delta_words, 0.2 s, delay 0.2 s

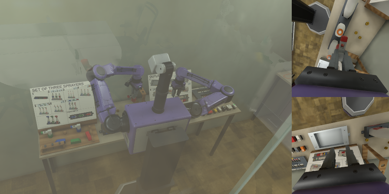R 365 1086 1323, 0 100 1, -93 0 -37, 34. L 46 1057 1244, -2 100 -1, -57 0 82, 16. Base. Camera 1361, 8 65 76, 99 -12 0

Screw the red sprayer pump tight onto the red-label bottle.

R right 0 tipaway 0 L right 68 away 21 ccw 2 tipright 1 close 16 B500500500
